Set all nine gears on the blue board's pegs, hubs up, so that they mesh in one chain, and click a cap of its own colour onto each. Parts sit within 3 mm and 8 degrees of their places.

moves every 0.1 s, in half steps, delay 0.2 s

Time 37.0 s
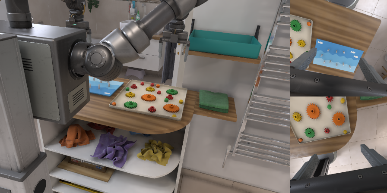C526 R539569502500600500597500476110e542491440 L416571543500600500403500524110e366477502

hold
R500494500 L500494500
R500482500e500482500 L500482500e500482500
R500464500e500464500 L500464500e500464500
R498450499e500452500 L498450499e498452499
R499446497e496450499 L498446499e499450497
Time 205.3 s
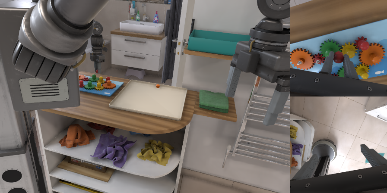C526 R559549352500600500528500404110e507471319 L425630602500600500572500431025e379528579

L447530499e478494490
L477528500
L496516500
hold
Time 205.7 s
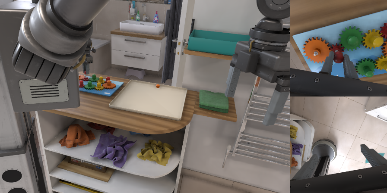C526 R559549352500600500528500404110e507472319 L407634601500600500572500431025e369526574

hold
L500498500
hold
L501504503
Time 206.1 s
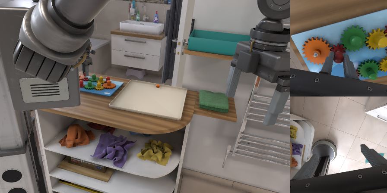C526 R560549352500600500528500404110e507471318 L407636601500600500572500431025e369526574

L502510501
L502514501
L500516500
L498518499
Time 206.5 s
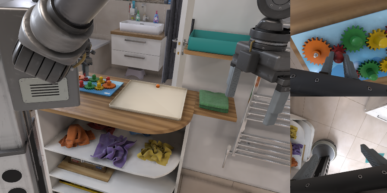C526 R559549352500600500528500404110e507471319 L407637601500600500572500431025e370526575

L500518500
L500516500
L500520500
L500522500
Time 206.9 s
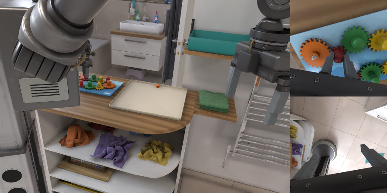C526 R559549352500600500528500404110e507471319 L407639601500600500572500431025e371527575

L500520500498500499500
L500514500
L500506500
L500500500
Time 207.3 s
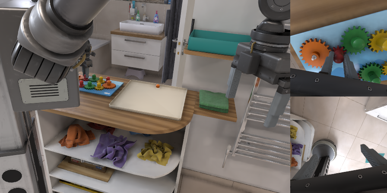C526 R560550351500600500528500404110e507471318 L407639601500600501572501431025e372527576

L500496500
hold
hold
L501498498
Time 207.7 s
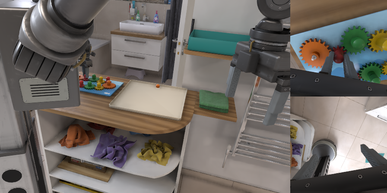C526 R559549352500600500528500404110e507471319 L407639601500600500572500431025e371527575

hold
hold
hold
L501498498500500500513
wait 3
